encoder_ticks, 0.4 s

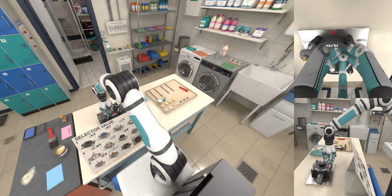R joints -11 40 87 0 53 -24, 650 119 151, -1 0 -100, 82 57 -1, 18, tips 0 -16 146, 16 -5 147, 10 14 146, -11 14 147, -16 -5 146. Torso joints 767. Base. Head -33 44. Camera 11 143 856, 59 -39 -70, -55 -83 0
1921,2502,3044,2053,2651,1776,18,0,-16,146,16,-5,147,10,14,146,-11,14,147,-16,-5,146,767,0,0,2048,1667,2554

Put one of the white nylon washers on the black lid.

1894,2550,3026,2057,2618,1801,3,0,-6,141,1,2,138,1,1,138,1,2,138,-2,-1,138,767,0,0,2048,1667,2554
